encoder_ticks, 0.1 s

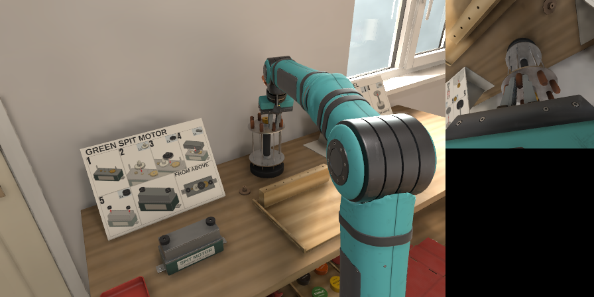R joints 15 6 88 0 69 0, 763 -186 222, 29 -8 -95, 26 97 0, 14. Base. Camera -115 295 651, 85 -27 -46, -34 -94 -8
2217,2115,3045,2048,2830,2049,14,0,0,2048

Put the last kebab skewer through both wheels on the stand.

2217,2115,3045,2049,2830,2049,27,0,0,2048
